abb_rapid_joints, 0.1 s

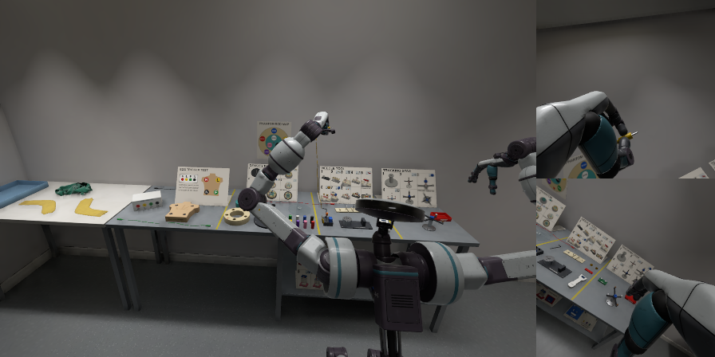R joints 56 100 34 101 103 -104 17, 473 -565 462, 0 0 -100, 100 0 0, 119, tips 21 -13 152, 30 130 154, 6 130 155. L joints 147 51 -48 106 63 -68 51, 693 183 685, 73 -40 -56, -60 3 -80, 0, tips 25 -44 133, 27 -69 136, 9 -56 79. Torso joints 285. Base. Camera -734 425 949, 93 5 -38, 6 -100 1
T_ROB_R: MoveAbsJ [55.8,100.3,33.7,100.9,103.3,-103.6,17.1], vmax, fine, tool0;
T_ROB_R: g_MoveTo 119.0;
T_ROB_R: Set_thumb [21.3,-13.5,151.9];
T_ROB_R: Set_index [30.0,129.6,153.6];
T_ROB_R: Set_middle [5.7,130.2,154.5];
T_ROB_L: MoveAbsJ [147.1,51.0,-48.3,105.9,63.4,-67.9,51.4], vmax, fine, tool0;
T_ROB_L: g_MoveTo 0.0;
T_ROB_L: Set_thumb [24.8,-43.8,133.2];
T_ROB_L: Set_index [27.2,-68.7,135.9];
T_ROB_L: Set_middle [8.7,-56.4,78.7];
Set_torso [285.3];
Set_base [0.0,0.0,0.0];

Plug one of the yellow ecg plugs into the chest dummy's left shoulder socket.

T_ROB_R: MoveAbsJ [55.8,100.4,33.7,100.9,103.3,-103.6,17.1], vmax, fine, tool0;
T_ROB_L: MoveAbsJ [148.7,51.0,-48.3,102.6,64.2,-66.0,49.0], vmax, fine, tool0;
T_ROB_L: Set_thumb [25.7,-50.2,130.1];
T_ROB_L: Set_index [28.2,-61.6,131.8];
T_ROB_L: Set_middle [8.7,-56.4,78.8];
Set_base [0.0,0.1,0.0];
